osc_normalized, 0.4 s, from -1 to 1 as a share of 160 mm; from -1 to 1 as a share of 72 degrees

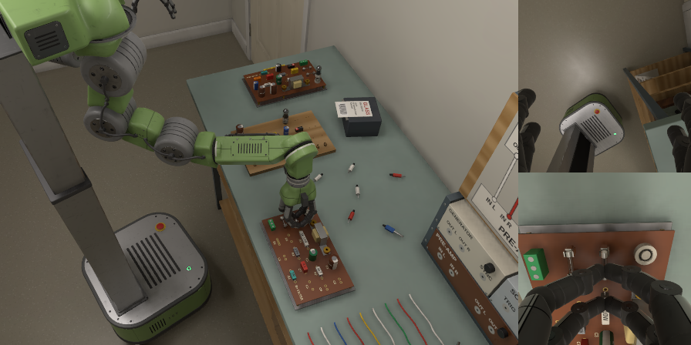R 362 -520 55, -5 -14 -99, 96 -29 -1, 0, tips 18 -6 146, 18 6 146, -18 5 146, -18 -6 146. L 441 447 190, 0 0 -100, 80 -60 0, 126, tips 18 74 147, 18 -74 147, -18 -74 147, -18 74 147. Base. Camera -131 -1034 1124, 37 52 -77, 81 -58 -1

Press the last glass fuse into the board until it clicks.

[-0.002, 0.004, -0.063, 0.000, 0.000, 0.000, 0.99, 0.000, -0.037, 0.020, 0.000, 0.050, 0.030, 0.000, 0.052, 0.030, 0.000, -0.051, 0.025, -0.001, 0.002, 0.000, 0.000, 0.000, 0.000, -1.00, 0.000, 0.000, 0.000, 0.000, 0.000, 0.000, 0.000, 0.000, 0.000, 0.000, 0.000, 0.000, 0.000, 0.000, 0.000]
